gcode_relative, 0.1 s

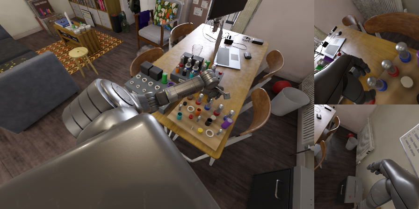R 554 -229 1335, 0 0 -100, 100 0 0, 96, tips 15 -12 123, 21 106 124, 4 106 125, -13 107 122, -28 104 102. L 555 277 860, 0 0 -100, -100 0 0, 42, tips 15 -18 124, 24 -76 125, 7 -76 125, -10 -40 66, -22 -39 60. Base. Head 58 54. Camera 33 61 1452, 31 49 -81, 85 -53 0

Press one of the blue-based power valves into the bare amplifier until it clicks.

T2 G91 G1 X-0.2 Y0.2 Z-8.3 A0.0 B0.0 C0.0 S39.4
T2 M100 (thumb) -0.1 -1.7 0.0
T2 M100 (index) 0.0 2.8 0.0
T2 M100 (middle) 0.0 2.4 0.0
